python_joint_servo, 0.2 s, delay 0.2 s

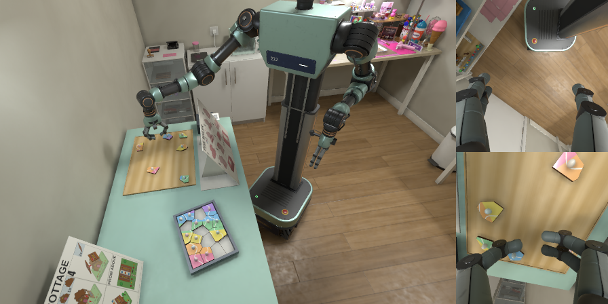R joints 34 32 49 26 -87 6, 539 -531 115, 0 0 -100, 90 -44 0, 26, tips 0 -22 129, 12 21 131, -12 21 131. L joints -47 6 135 6 -88 1, 173 243 85, -1 -3 -100, -100 7 0, 126, tips 0 75 145, 12 -74 147, -12 -74 147. Torso joints 869. Base. Camera 1085 404 930, -56 -46 -69, -59 80 -5
right.servo_j([0.595, 0.560, 0.850, 0.456, -1.525, 0.101])
right.gripper.move(0.026)
right.move_thumb(0.000, -0.022, 0.129)
right.move_index(0.012, 0.021, 0.131)
right.move_middle(-0.012, 0.021, 0.131)
left.servo_j([-0.814, 0.111, 2.359, 0.110, -1.542, 0.011])
left.gripper.move(0.126)
left.move_thumb(0.000, 0.075, 0.145)
left.move_index(0.012, -0.074, 0.147)
left.move_middle(-0.012, -0.074, 0.147)
torso.move(0.869)
base.move(0.000, 0.000, 0.000)

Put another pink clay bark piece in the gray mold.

right.servo_j([0.375, 0.695, 0.921, 0.645, -1.425, 0.426])
right.move_thumb(0.000, -0.023, 0.129)
left.servo_j([-0.813, 0.114, 2.358, 0.112, -1.543, 0.012])
